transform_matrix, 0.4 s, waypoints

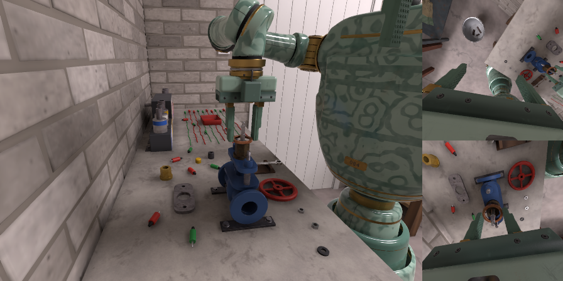R 498 -68 182, 1 0 -100, -94 34 -1, 42. L 513 231 356, 0 0 -100, 0 -100 0, 110. Base. Camera 771 288 334, -45 -82 -35, -88 48 0
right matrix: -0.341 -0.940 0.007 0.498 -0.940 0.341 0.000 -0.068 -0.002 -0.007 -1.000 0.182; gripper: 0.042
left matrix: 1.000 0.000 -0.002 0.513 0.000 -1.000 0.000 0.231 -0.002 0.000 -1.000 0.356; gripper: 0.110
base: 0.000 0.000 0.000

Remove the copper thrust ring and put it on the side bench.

right matrix: -0.430 -0.903 0.006 0.496 -0.903 0.430 -0.001 -0.083 -0.002 -0.006 -1.000 0.238; gripper: 0.031
left matrix: 1.000 0.001 -0.001 0.513 0.001 -1.000 0.000 0.231 -0.001 0.000 -1.000 0.356
